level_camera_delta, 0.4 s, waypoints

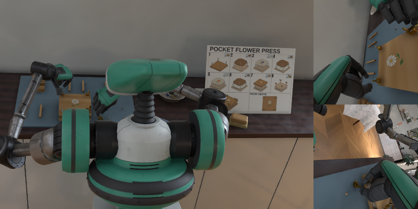R -91 1141 1436, -34 92 19, -67 -10 -73, 1, tips 15 35 124, 16 58 125, 7 44 74, -10 40 66, -22 38 59. L -263 1088 1518, -19 90 40, -74 14 -66, 5, tips 15 -33 124, 15 -61 126, 6 -43 74, -10 -40 66, -21 -39 60. Base. Camera 1184, 7 60 80, 99 -12 0

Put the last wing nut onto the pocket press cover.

R494517504500500500499t502512496i503488496m500500497r500500497l500501498 L500490500500500500499t500500500i500500500m500500500r500500500l500500500
